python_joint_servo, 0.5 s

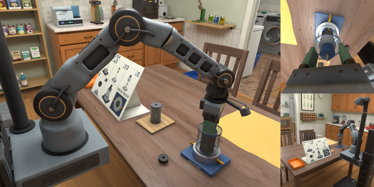R joints 27 39 85 0 55 -143, 529 -237 919, 1 0 -100, -90 -43 -1, 62. Torso joints 483. Base. Camera -29 -635 1358, 48 76 -45, 85 -53 0
arm.servo_j([0.469, 0.685, 1.484, 0.003, 0.967, -2.489])
arm.gripper.move(0.062)
torso.move(0.483)
base.move(0.000, 0.000, 0.000)

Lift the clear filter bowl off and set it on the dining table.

arm.gripper.move(0.011)
